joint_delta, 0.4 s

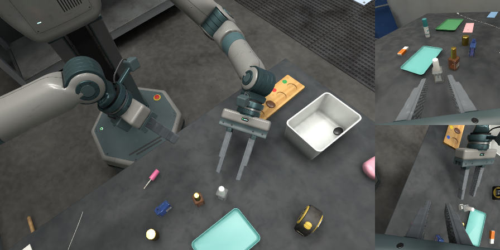R joints 85 18 -89 104 -107 69 161, 602 89 165, 23 36 -91, 91 26 33, 33. L joints 31 31 -23 86 77 -57 136, 741 185 56, 50 -71 -50, -82 -57 0, 46. Torso joints 720. Camera 920 53 724, -49 14 -86, 50 85 -14

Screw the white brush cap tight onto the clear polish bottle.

L488553529565529469535500
